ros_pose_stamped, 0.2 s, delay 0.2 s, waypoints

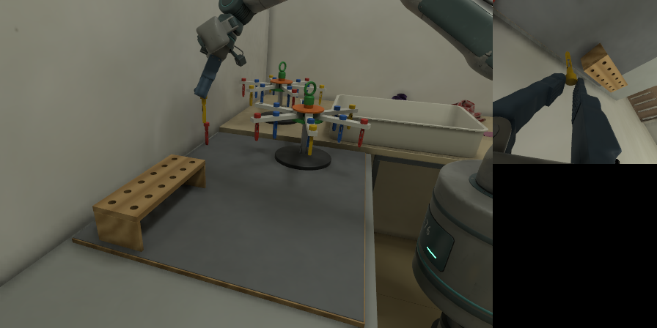R 754 -173 232, 30 40 -87, -40 88 27, 17. Base. Camera 485 648 409, 15 -90 -41, -98 -18 3
pose: {position: {x: 0.7541, y: -0.1728, z: 0.2319}, orientation: {x: -0.174, y: 0.950, z: 0.175, w: 0.191}}
gripper: {position: 0.0171}
base: {forward: 0.0000, left: 0.0000, turn_left: 0.000}

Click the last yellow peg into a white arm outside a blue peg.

pose: {position: {x: 0.6996, y: -0.2640, z: 0.2519}, orientation: {x: -0.268, y: 0.927, z: 0.198, w: 0.170}}
gripper: {position: 0.0084}
base: {forward: 0.0005, left: 0.0007, turn_left: 0.000}
